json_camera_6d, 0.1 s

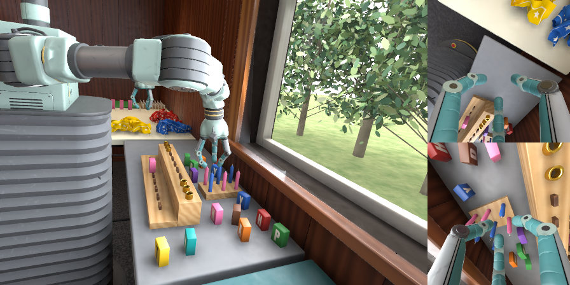R 2 63 816, 0 94 35, -85 -18 50, 33, tips 0 -20 147, 31 18 147, -16 10 146. L -355 -186 1245, -11 95 29, 20 -26 94, 49, tips 0 33 146, 28 -17 147, -28 -17 147. Base. Camera 427, 11 -95 -29
{"right": {"position": [0.002, 0.063, 0.816], "rotation": [-0.532, 0.297, -0.793, -0.847, -0.184, 0.499], "gripper": 0.033, "thumb": [0.000, -0.020, 0.147], "index": [0.031, 0.018, 0.147], "middle": [-0.016, 0.010, 0.146]}, "left": {"position": [-0.355, -0.186, 1.245], "rotation": [-0.974, -0.161, 0.161, 0.199, -0.261, 0.944], "gripper": 0.049, "thumb": [0.000, 0.033, 0.146], "index": [0.028, -0.017, 0.147], "middle": [-0.028, -0.017, 0.147]}, "base": [0.000, 0.000, 0.000]}

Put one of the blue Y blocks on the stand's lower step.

{"right": {"position": [0.064, 0.091, 0.792], "rotation": [-0.478, 0.344, -0.808, -0.877, -0.146, 0.458], "gripper": 0.034, "thumb": [0.000, -0.019, 0.147], "index": [0.031, 0.018, 0.147], "middle": [-0.016, 0.010, 0.146]}, "left": {"position": [-0.355, -0.186, 1.245], "rotation": [-0.974, -0.161, 0.161, 0.199, -0.262, 0.944], "gripper": 0.050, "thumb": [0.000, 0.033, 0.146], "index": [0.028, -0.017, 0.147], "middle": [-0.028, -0.017, 0.147]}, "base": [0.000, 0.000, 0.000]}
